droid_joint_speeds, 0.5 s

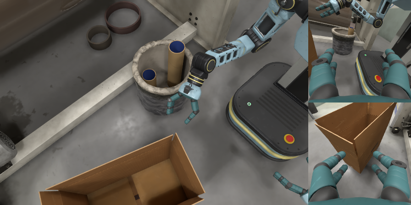R joints -8 8 10 117 35 -58 64, 527 -251 505, 79 28 -55, 32 -95 -3, 61, tips 19 -39 131, 19 38 131, -19 38 131, -19 -38 131. L joints 7 38 -20 78 118 -97 -2, 345 165 469, -31 -94 -16, -93 26 25, 112, tips 19 66 131, 19 -66 131, -19 -66 131, -19 66 131. Torso joints 333. Camera 791 -46 1356, -24 -33 -91, -76 65 -4

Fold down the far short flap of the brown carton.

[1.08, -0.27, -0.46, -0.84, -0.82, -0.67, 0.65, 0.45, 0.000, 0.000, 0.000, 0.000, 0.000, 0.000, 0.000, 0.000, 0.000, 0.000, 0.000, 0.000, 0.00, 0.00, 0.00, 0.00, 0.00, 0.00, 0.00, 0.00, 0.000, 0.000, 0.000, 0.000, 0.000, 0.000, 0.000, 0.000, 0.000, 0.000, 0.000, 0.000, 0.000]
